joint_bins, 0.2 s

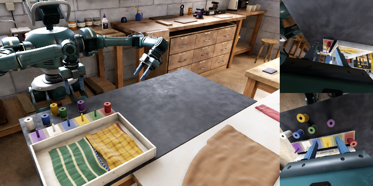R joints 101 19 -84 98 -78 98 -101, 416 -26 156, -1 0 -100, -2 100 0, 58. L joints 89 64 -77 78 127 -94 -76, 482 311 166, -6 -64 -76, 100 -10 0, 58. Torso joints 287. Base. Camera 1314 -293 651, -70 51 -50, 58 81 2

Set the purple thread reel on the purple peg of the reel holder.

128 128 128 128 128 128 128 134 128 130 130 124 128 123 125 135 128 128 128 128
